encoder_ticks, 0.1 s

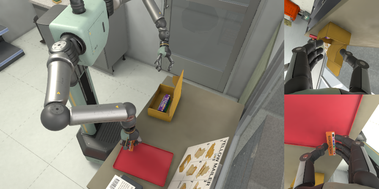R joints 97 70 -120 114 -68 -7 -56, 419 -383 896, 1 0 -100, -99 -15 -1, 16, tips 0 -18 144, 23 16 147, 0 16 146, -23 16 146. L joints 87 71 -121 115 -11 21 -21, 478 153 970, 21 -83 -52, 92 34 -17, 45, tips 0 32 145, 23 -30 146, 0 -30 146, -23 -30 147. Torso joints 798. Base. Camera 645 -867 1934, -20 61 -77, 96 28 -3
3154,2842,685,3348,1279,1965,1411,16,0,-18,144,23,16,147,0,16,146,-23,16,146,3036,2851,674,3352,1923,2282,1808,45,0,32,145,23,-30,146,0,-30,146,-23,-30,147,798,0,0,2048

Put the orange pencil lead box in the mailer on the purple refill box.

3160,2843,689,3350,1270,1970,1413,1,0,-2,139,23,7,144,0,8,144,-23,8,144,3036,2850,674,3351,1923,2282,1809,44,0,31,145,23,-30,146,0,-30,146,-23,-31,147,798,0,0,2048
